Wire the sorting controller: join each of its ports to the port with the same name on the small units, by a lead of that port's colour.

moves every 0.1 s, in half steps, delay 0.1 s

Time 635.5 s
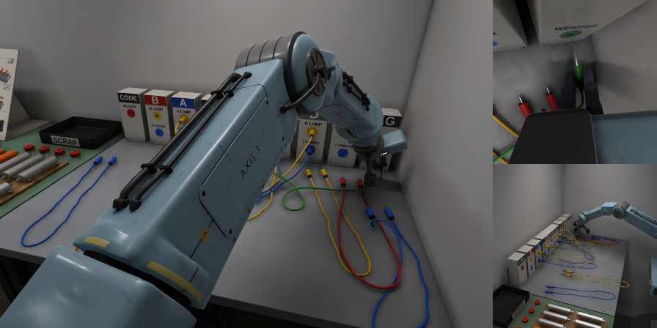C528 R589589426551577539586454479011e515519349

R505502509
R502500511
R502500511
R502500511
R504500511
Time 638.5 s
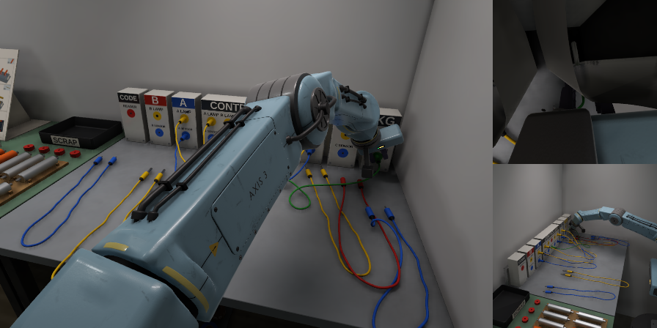C528 R590589435551577539586454478021e518531351

R462442472
R451430464
R446422461
R443426463
R440440470500500502500
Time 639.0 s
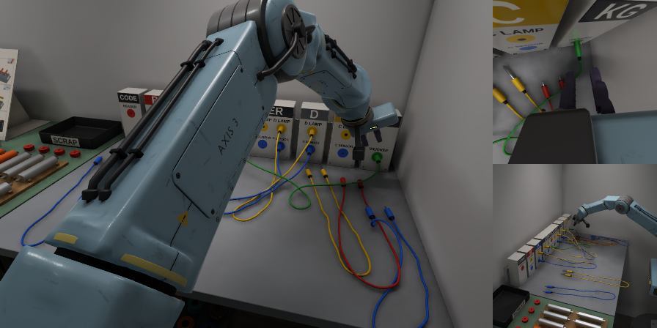C528 R578572426551576540586454478021e507508347

R430460481501500504500
R415488497501498506500
R406506507501496508500
R397514510501496508500
R395512510501496508500
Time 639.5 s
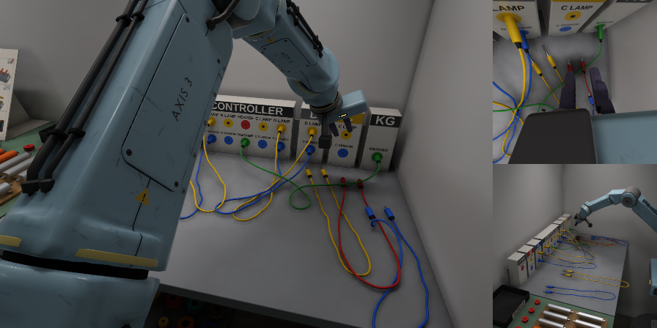C528 R556566424546578541589458480021e493493341

R393514509501496508500
R393514511501496508500
R393514511501496508500
R397514510500496510500
R395512510500496510500
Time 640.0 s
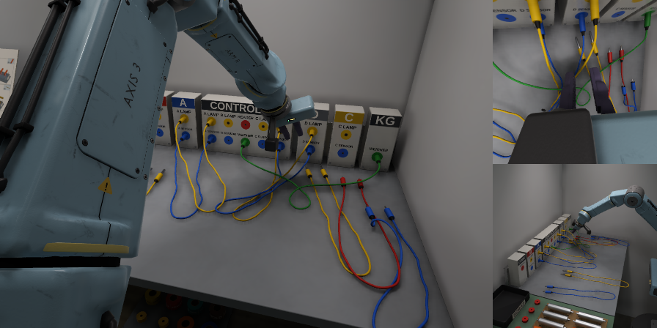C528 R524570426537582544593467483021e474488340

R395512510503496509500
R393514511503496509500
R393514509501496508500
R393514509501494508500
R395514510501494508500
